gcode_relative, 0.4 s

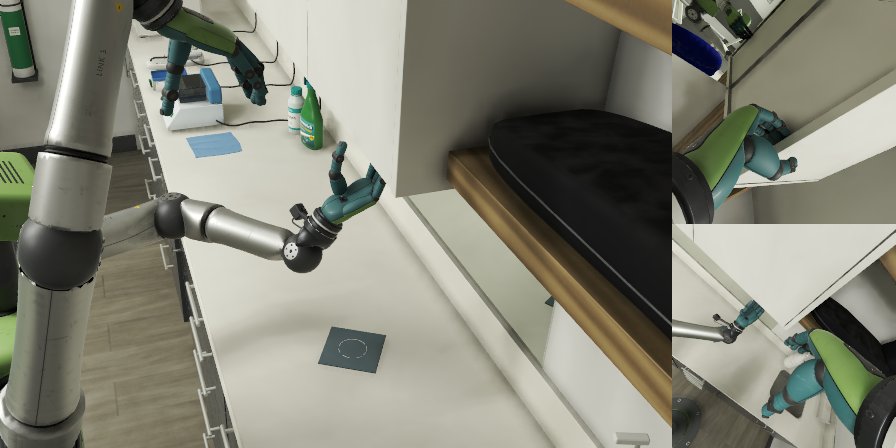R 360 -153 1666, 0 0 -100, 100 0 0, 96, tips 15 -12 123, 21 106 124, 4 106 125, -13 107 122, -28 104 102. L 658 -19 1471, 0 0 100, -98 18 0, 38, tips 15 -21 124, 21 -73 125, 4 -74 125, -12 -74 122, -27 -76 109. Camera 70 -1073 2072, 39 75 -53, 89 -45 1

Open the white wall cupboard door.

T2 G91 G1 X-51.7 Y13.8 Z5.4 A0.2 B-0.1 C-9.1 S37.7
